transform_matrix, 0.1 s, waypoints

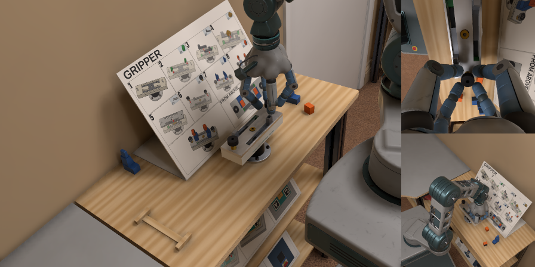R 428 -47 107, 0 0 -100, 76 -65 0, 31, tips 0 -25 158, 25 0 157, 0 25 157, -25 0 157. Base. Camera -123 581 722, 62 -46 -64, -68 -72 -14
matrix: 0.653 0.757 -0.001 0.428 0.757 -0.653 -0.003 -0.047 -0.003 0.001 -1.000 0.107; gripper: 0.031; thumb: 0.000 -0.025 0.158; index: 0.025 0.000 0.157; middle: 0.000 0.025 0.157; ring: -0.025 0.000 0.157
base: 0.000 0.000 0.000

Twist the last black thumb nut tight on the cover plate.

matrix: 0.221 0.975 0.001 0.428 0.975 -0.221 -0.003 -0.048 -0.003 0.001 -1.000 0.107; index: 0.024 0.000 0.157
